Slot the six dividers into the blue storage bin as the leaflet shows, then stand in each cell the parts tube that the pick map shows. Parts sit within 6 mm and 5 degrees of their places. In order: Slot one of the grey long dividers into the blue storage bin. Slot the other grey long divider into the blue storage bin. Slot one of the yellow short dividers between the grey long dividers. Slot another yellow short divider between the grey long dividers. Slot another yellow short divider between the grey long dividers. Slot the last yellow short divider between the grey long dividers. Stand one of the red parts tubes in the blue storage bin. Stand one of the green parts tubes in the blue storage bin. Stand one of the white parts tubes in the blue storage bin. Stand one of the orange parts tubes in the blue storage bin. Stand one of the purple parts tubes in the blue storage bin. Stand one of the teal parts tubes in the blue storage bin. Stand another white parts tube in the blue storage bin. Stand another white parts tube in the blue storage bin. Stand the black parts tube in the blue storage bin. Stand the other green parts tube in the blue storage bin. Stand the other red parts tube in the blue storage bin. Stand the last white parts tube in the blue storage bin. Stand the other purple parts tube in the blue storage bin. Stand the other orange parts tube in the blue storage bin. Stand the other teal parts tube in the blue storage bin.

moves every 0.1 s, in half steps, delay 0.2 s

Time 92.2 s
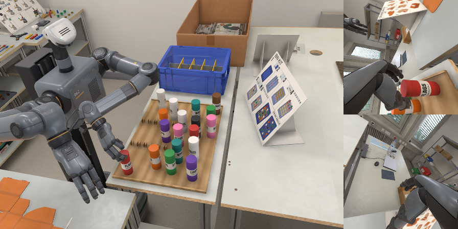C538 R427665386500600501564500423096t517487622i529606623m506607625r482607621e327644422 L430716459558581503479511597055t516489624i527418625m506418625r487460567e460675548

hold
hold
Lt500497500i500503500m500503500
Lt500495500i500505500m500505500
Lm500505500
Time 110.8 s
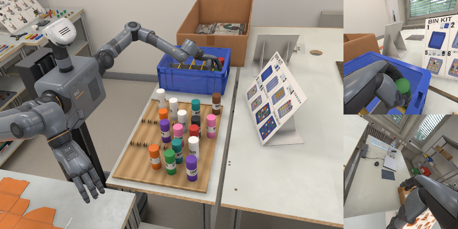C538 R427665386500600501564500423096t517487622i529606623m506607625r482607621e327643422 L545718605527589464420499440037t517481623i526428625m506429625r486457556e431662648

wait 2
Lt501485498i499507499m500508498
Lt500495499i500503499m500503499
Lt500501500i500499500m500499500
Lt500501500
Lt500501500i500498500m500498500
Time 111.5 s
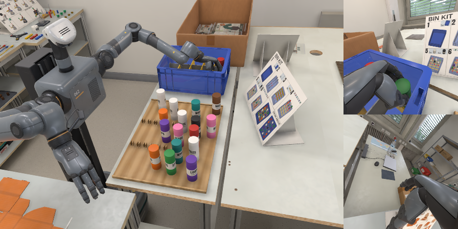C538 R427665386500600501564500423096t517487622i529606623m506607625r482607621e327643422 L545720605527589464420499440040t517483624i526426624m506428625r486457556e431663648

Lt500501500i500498500m500498500
Lt500505500i501494500m500492500r500501502
Lr500501505
Lt500502500m500495500r500501505
Li500499500r500501506
L500496500t500499500r500501505
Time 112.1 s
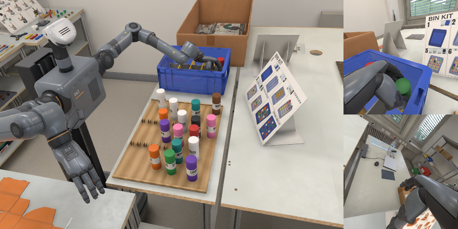C538 R427665386500600501564500423096t517487622i529606623m506607625r482607621e327643422 L545720605527589464420499440051t517488624i527420625m506420625r487459560e431663648

L500476500r500501504
L500448500
L498416500r500500501
L493398491r500500501
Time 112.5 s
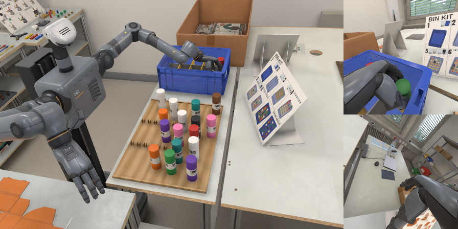C538 R427665386500600501564500423096t517487622i529606623m506607625r482607621e327643422 L545717605527589464420499440051t517487624i527420625m506419625r487460566e431661648

L484412449502508502500
L474442404503514505500
L470474381505520505500
L469490373508524503500e542532481
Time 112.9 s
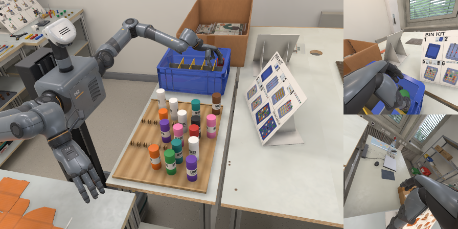C538 R426665386500600501564500423096t517487622i529606623m506607625r482607621e327643422 L543700601526590464419500442051t517487624i527420625m506419625r487460567e430657647

L467502373507526505500e549534472
L465506372507526505500e555538465
L465512372508528503500e556542459
L467512371508528503500e559540449
